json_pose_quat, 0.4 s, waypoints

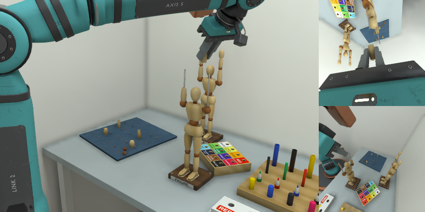R 564 -134 403, 14 56 -82, -97 24 0, 17. Camera -200 -627 577, 71 61 -34, 66 -75 2
{"arm": {"position": [0.564, -0.134, 0.403], "rotation": [0.239, -0.588, 0.750, 0.186], "gripper": 0.017}}

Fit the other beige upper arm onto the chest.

{"arm": {"position": [0.546, -0.167, 0.390], "rotation": [0.236, -0.589, 0.750, 0.188], "gripper": 0.000}}
